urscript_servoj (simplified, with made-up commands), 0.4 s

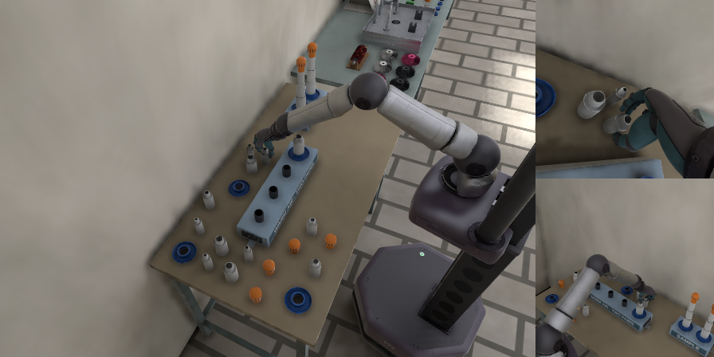R joints -20 64 -11 69 -23 15 47, 732 133 811, 0 0 -100, 99 -15 0, 42, tips 15 18 124, 24 75 125, 7 75 125, -10 40 66, -22 39 60. Torso joints 687. Base. Camera 15 886 1884, 44 -47 -77, -77 -64 -6
servoj([-0.3445, 1.1230, -0.1914, 1.2005, -0.3990, 0.2558, 0.8201])
rq_move(143)
set_thumb([0.015, 0.018, 0.124])
set_index([0.024, 0.075, 0.125])
set_middle([0.007, 0.075, 0.125])
set_ring([-0.010, 0.040, 0.066])
set_little([-0.022, 0.039, 0.060])
set_torso([0.687])
set_base([0.000, 0.000, 0.0000])

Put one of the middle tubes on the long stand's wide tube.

servoj([-0.3513, 1.1438, -0.2038, 1.1974, -0.3969, 0.2376, 0.8303])
rq_move(175)
set_thumb([0.015, 0.022, 0.124])
set_index([0.024, 0.067, 0.125])
set_middle([0.007, 0.067, 0.125])
set_ring([-0.010, 0.040, 0.065])
set_little([-0.021, 0.039, 0.060])
